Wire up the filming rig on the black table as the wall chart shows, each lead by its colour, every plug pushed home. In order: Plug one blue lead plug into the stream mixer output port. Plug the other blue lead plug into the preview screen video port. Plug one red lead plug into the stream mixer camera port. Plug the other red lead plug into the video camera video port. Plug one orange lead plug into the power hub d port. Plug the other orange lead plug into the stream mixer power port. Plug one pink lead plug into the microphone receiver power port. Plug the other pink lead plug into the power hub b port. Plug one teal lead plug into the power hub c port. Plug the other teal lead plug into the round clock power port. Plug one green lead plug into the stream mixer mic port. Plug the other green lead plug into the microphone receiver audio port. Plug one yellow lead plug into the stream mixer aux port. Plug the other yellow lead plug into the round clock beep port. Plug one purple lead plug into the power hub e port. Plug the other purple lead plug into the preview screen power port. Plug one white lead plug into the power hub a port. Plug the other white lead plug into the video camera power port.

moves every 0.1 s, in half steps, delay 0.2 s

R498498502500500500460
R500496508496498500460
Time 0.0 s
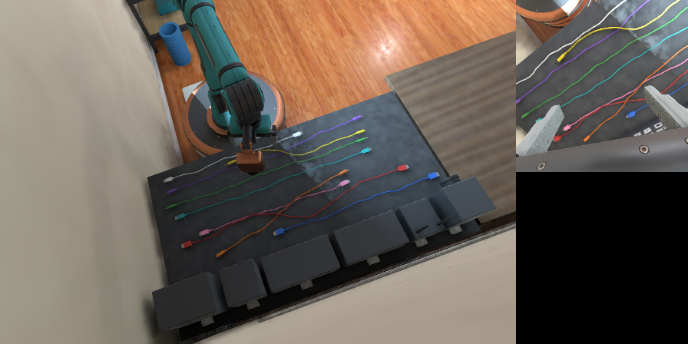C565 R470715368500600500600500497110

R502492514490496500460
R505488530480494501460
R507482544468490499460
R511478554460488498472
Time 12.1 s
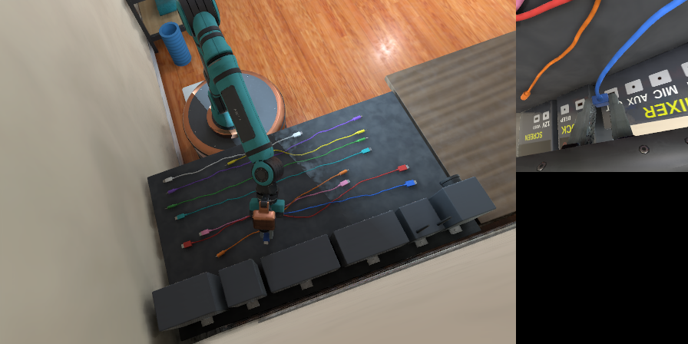C565 R474765304498564424600500498019

R493510484500464500500
R496512480500468498500
R498514475498472500500
R501514476498476500500
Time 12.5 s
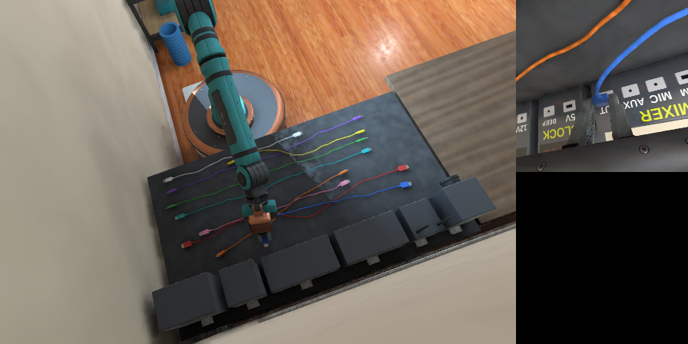C565 R473767302514565425598500519019

R501514478498480500500
R501510482500486500500
hold
hold
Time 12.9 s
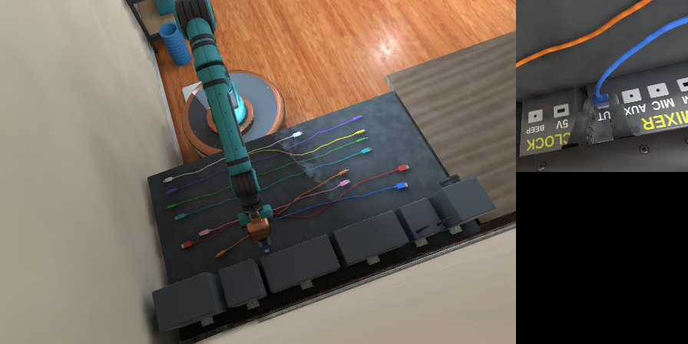C565 R474770297524564427595500531019

hold
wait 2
R501500498
R504502495
R505502491
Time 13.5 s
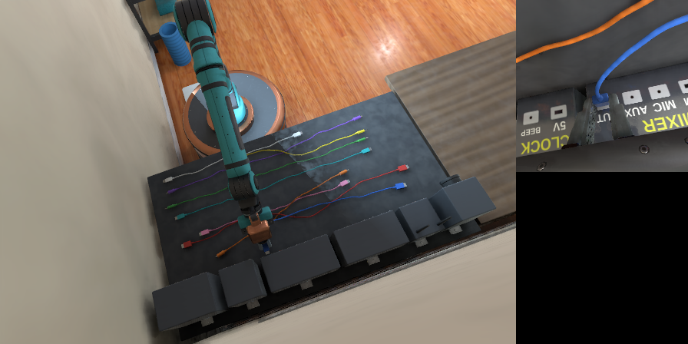C565 R474770297524564427595500532019

R506500489
R504498489
R504498489
R504498489
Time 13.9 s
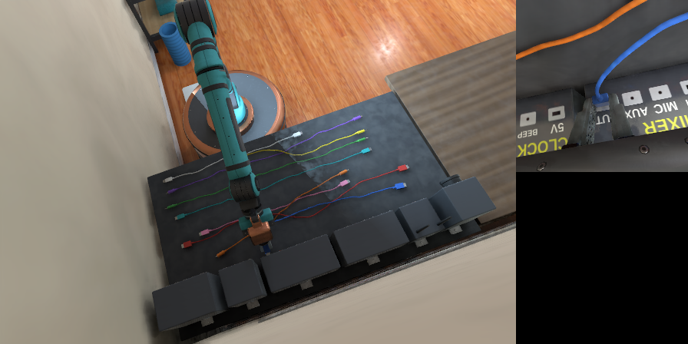C565 R475770295524564427595500532019

R504498489
R504498489
R504498487
R505498485
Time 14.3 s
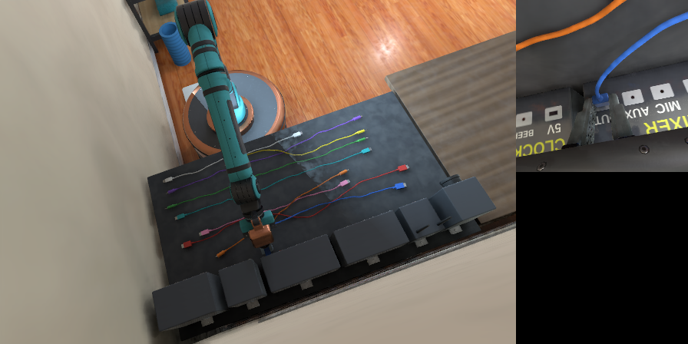C565 R475770294524565428595500532019

R506498483
R506498483
hold
R503498492496500499500
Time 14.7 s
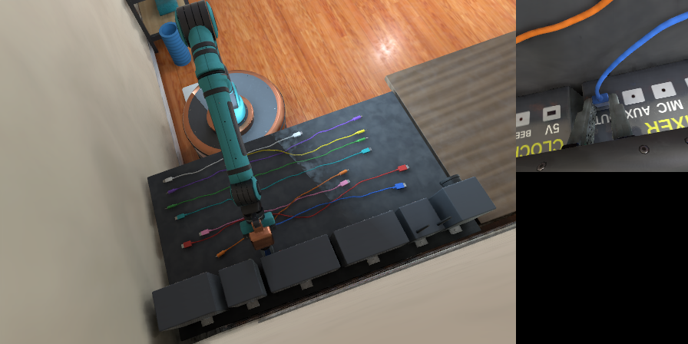C565 R476770292524565428595500532019

R501498496
R501498498
hold
hold
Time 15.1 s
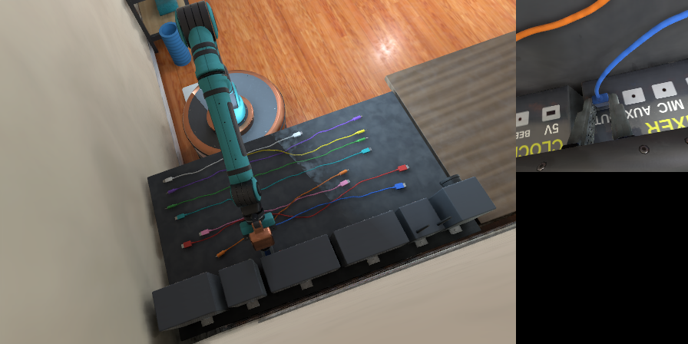C565 R476770292524565428595500532019

R499496502500500500500
hold
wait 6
R499496502500500500513
hold
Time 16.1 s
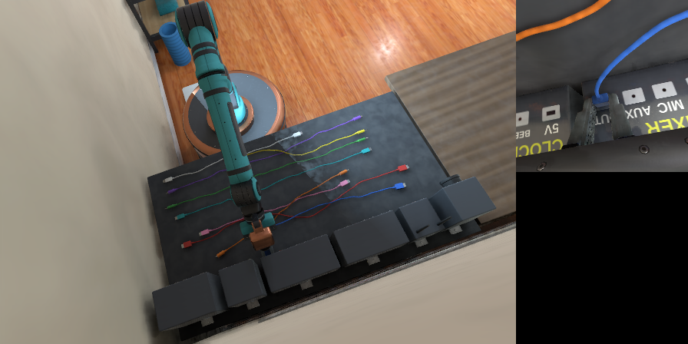C565 R476770292524565428595500532019

hold
R497486508
R494468517498500499500
R502448524498496499500
